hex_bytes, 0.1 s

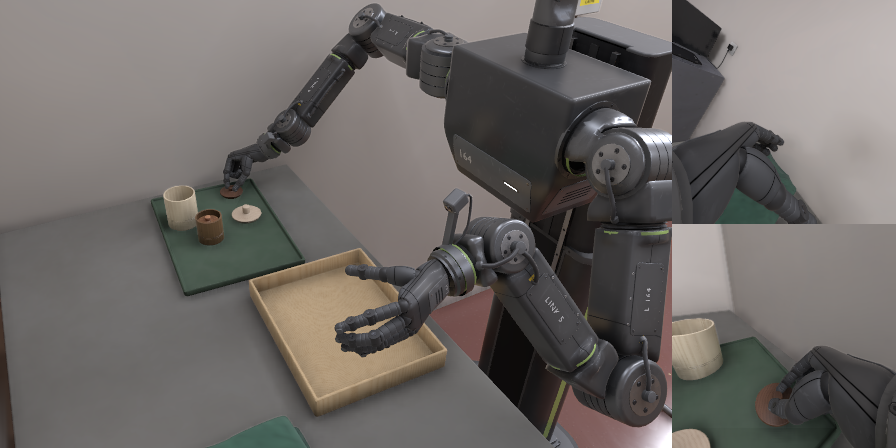R -242 729 1200, -33 80 -51, -87 -4 49, 3, tips 14 28 104, 13 49 105, 5 37 62, -8 34 55, -18 33 49. L 20 460 506, -97 19 12, 12 -5 99, 81, tips 13 10 103, 18 -89 104, 3 -89 105, -11 -90 102, -24 -88 86. Base. Camera 758, 1 57 82, 100 -1 0

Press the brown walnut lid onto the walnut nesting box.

8037FD802800800800FE18007EF80680582480A800800800800800800800800800800800800800800800000800800800800800800800800800800800800800800800800800800
